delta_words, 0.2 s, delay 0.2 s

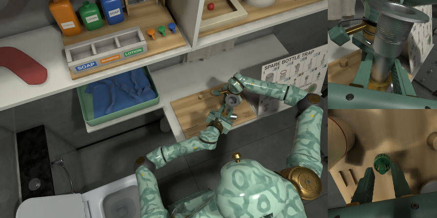R 330 1034 526, 0 100 0, -37 0 93, 28. L 291 913 435, 56 24 80, 82 1 -57, 31. Base. Camera 1898, -1 90 43, 100 1 0

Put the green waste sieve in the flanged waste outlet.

R right 0 tipaway 1 close 28 L right 0 tipaway 0 close 10 B500500500
